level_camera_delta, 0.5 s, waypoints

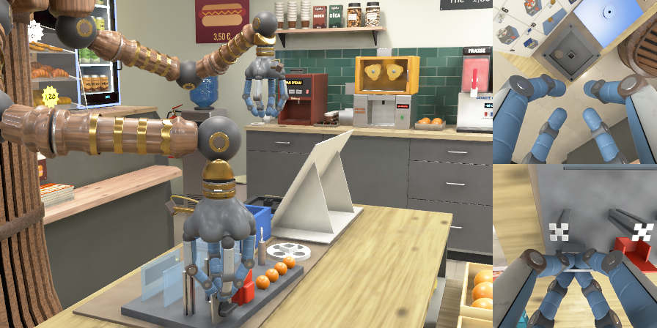R -50 411 948, 0 100 0, 96 0 28, 6, tips 0 -13 178, 12 -1 178, -1 12 179, -13 0 178. L 61 151 1793, 0 100 0, -38 0 -92, 40, tips 0 30 179, 30 0 179, 0 -30 179, -30 0 179. Base. Camera 493, 0 18 98, 100 1 0

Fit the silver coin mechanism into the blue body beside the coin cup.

R500470499500500500494t500517489i476501483m502475483r525499484 L500500501499500499501t500500500i500500500m500500500r500500500 B500500500
